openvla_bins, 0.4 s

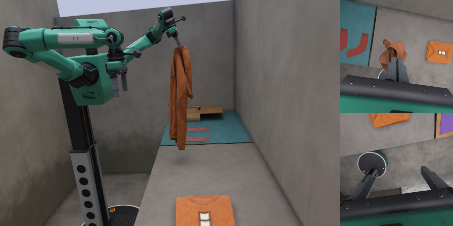R -199 -91 1000, 8 96 28, -10 29 -95, 110. L 64 -423 1547, 43 88 23, -10 29 -95, 3. Base. Camera 840, -8 -96 -28

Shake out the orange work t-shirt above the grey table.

128 128 128 128 128 128 255 128 128 128 128 128 128 0 128 128 128
